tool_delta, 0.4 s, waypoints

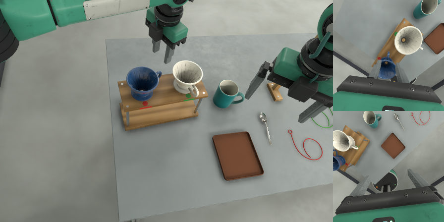R 284 385 264, 0 100 0, 91 0 -42, 110. L 49 494 489, 0 100 1, 65 1 -76, 42. Camera 786, 11 85 51, 99 -12 0

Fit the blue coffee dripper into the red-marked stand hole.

done
